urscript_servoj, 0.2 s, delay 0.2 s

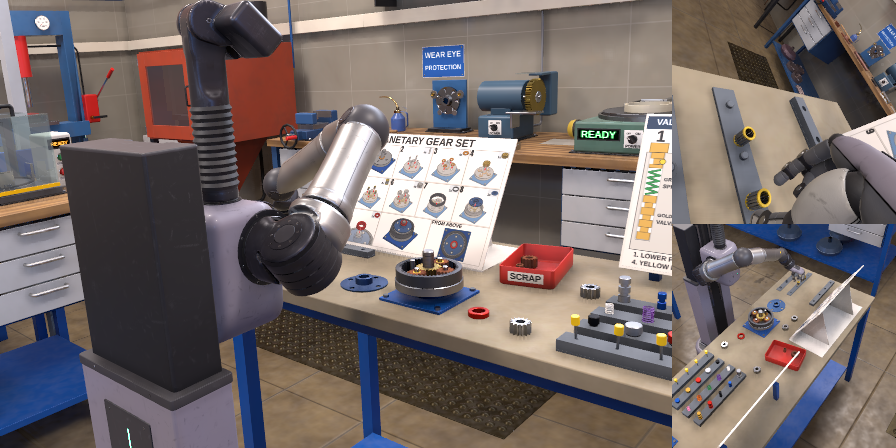R joints 127 -6 66 99 -95 -49 83, 407 220 837, 0 -1 -100, 87 49 -1, 16, tips 13 19 105, 13 60 106, 6 36 62, -8 34 55. Torso joints 607. Base. Camera -599 -863 1268, 71 66 -24, 67 -74 -6
servoj([2.2233, -0.1088, 1.1553, 1.7364, -1.6613, -0.8547, 1.4519])
rq_move(203)
set_thumb([0.013, 0.019, 0.105])
set_index([0.013, 0.060, 0.106])
set_middle([0.006, 0.036, 0.062])
set_ring([-0.008, 0.034, 0.055])
set_torso([0.607])
set_base([0.000, 0.000, 0.0000])

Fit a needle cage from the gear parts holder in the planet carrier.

servoj([2.2098, -0.1231, 1.1301, 1.7424, -1.6962, -0.8347, 1.4881])
set_base([0.000, 0.000, -0.0001])
